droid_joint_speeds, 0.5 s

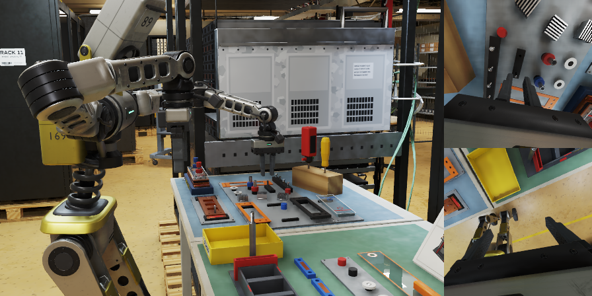R joints -8 105 33 134 -63 96 -129, 273 -298 231, 0 0 -100, 0 -100 0, 110. L joints 97 41 -112 73 -79 76 -52, 538 283 63, -1 -1 -100, -99 -16 1, 22. Torso joints 430. Base. Camera 347 -1241 424, 2 98 -17, 100 -2 -2

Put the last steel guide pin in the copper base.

[0.00, 0.00, 0.00, 0.00, 0.00, 0.00, 0.00, 0.00, -0.03, -0.01, 0.00, -0.04, -0.01, -0.02, -0.02, 0.80, 0.000, 0.000, 0.000, 0.000]
